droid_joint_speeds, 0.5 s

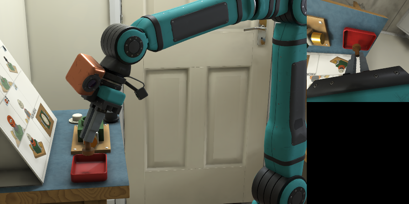R joints -42 -3 105 -1 52 1, 551 439 968, 33 29 -90, -66 75 -1, 11. Camera 245 1360 1344, 16 -94 -30, -99 -16 0

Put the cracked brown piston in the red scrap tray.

[-0.01, 0.01, 0.01, -0.01, -0.01, 0.00, 1.00]
